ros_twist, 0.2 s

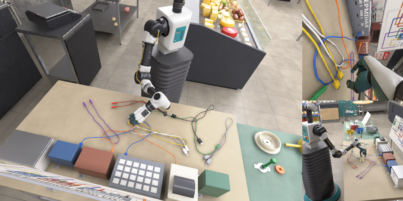R 373 -516 57, -57 -42 -71, 60 -80 0, 13, tips 15 27 124, 15 66 125, 6 43 74, -10 40 66, -21 39 60. Base. Camera 899 -759 910, -54 38 -75, 51 86 7

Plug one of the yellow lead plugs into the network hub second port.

twist: {linear: {x: -0.011, y: -0.011, z: -0.113}, angular: {x: 0.01, y: 0.01, z: -0.15}}
gripper: {position: 0.011}
thumb: {thumb_x: 0.000, thumb_y: 0.005, thumb_z: 0.000}
index: {index_x: 0.000, index_y: 0.000, index_z: 0.000}
middle: {middle_x: 0.000, middle_y: 0.000, middle_z: 0.000}
ring: {ring_x: 0.000, ring_y: -0.005, ring_z: -0.002}
little: {little_x: 0.000, little_y: 0.000, little_z: 0.000}
cmd_vel: {linear: {x: 0.000, y: 0.000}, angular: {z: 0.00}}
